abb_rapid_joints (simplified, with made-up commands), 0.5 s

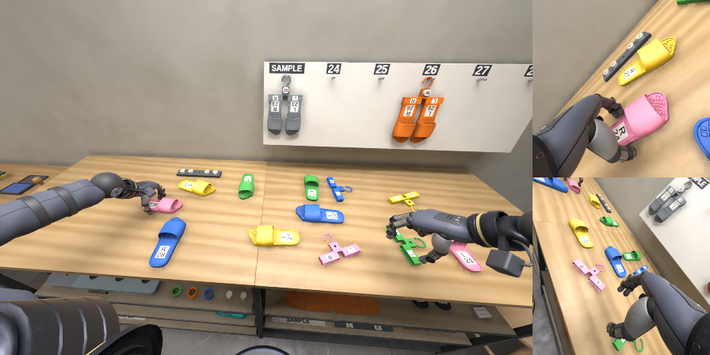R joints 76 74 -74 121 91 -56 -3, 462 -231 129, 1 2 -100, 65 76 2, 60, tips 15 9 124, 24 84 125, 6 84 125, -10 40 66, -21 39 59. L joints 110 100 -126 101 62 -41 25, 432 589 15, -2 10 -99, -97 -23 0, 63, tips 15 -8 125, 23 -85 125, 6 -86 125, -10 -41 66, -21 -39 60. Torso joints 670. Base. Head 19 40. Camera 130 27 542, 73 25 -64, 32 -95 0
T_ROB_R: MoveAbsJ [75.9,73.7,-73.8,121.2,90.6,-56.2,-3.2], v10, fine, tool0;
T_ROB_R: g_MoveTo 60.1;
T_ROB_R: Set_thumb [15.1,9.3,124.2];
T_ROB_R: Set_index [24.1,84.4,125.1];
T_ROB_R: Set_middle [6.4,84.3,125.4];
T_ROB_R: Set_ring [-10.1,40.3,65.6];
T_ROB_R: Set_little [-21.3,39.3,59.2];
T_ROB_L: MoveAbsJ [109.6,100.4,-125.7,100.7,62.0,-41.2,25.4], v10, fine, tool0;
T_ROB_L: g_MoveTo 62.6;
T_ROB_L: Set_thumb [14.8,-7.5,124.8];
T_ROB_L: Set_index [23.5,-84.7,125.5];
T_ROB_L: Set_middle [6.4,-85.5,125.3];
T_ROB_L: Set_ring [-9.9,-40.8,65.8];
T_ROB_L: Set_little [-21.5,-39.4,59.7];
Set_torso [670.4];
Set_base [0.0,0.0,0.0];
Set_head [18.9,39.9];

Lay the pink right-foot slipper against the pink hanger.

T_ROB_R: MoveAbsJ [75.9,73.7,-73.8,121.2,90.6,-56.2,-3.1], v10, fine, tool0;
T_ROB_R: g_MoveTo 60.4;
T_ROB_R: Set_thumb [15.1,8.9,124.3];
T_ROB_R: Set_index [24.0,84.5,125.1];
T_ROB_R: Set_middle [6.3,84.8,125.3];
T_ROB_R: Set_ring [-10.2,40.3,65.3];
T_ROB_R: Set_little [-21.0,39.3,59.2];
T_ROB_L: MoveAbsJ [109.5,100.5,-125.7,100.6,62.3,-41.5,25.1], v10, fine, tool0;
T_ROB_L: g_MoveTo 49.6;
T_ROB_L: Set_thumb [14.9,-12.5,124.8];
T_ROB_L: Set_index [23.6,-77.8,125.5];
T_ROB_L: Set_middle [6.4,-76.0,125.4];
T_ROB_L: Set_little [-20.8,-39.5,59.0];
Set_head [19.0,39.9];
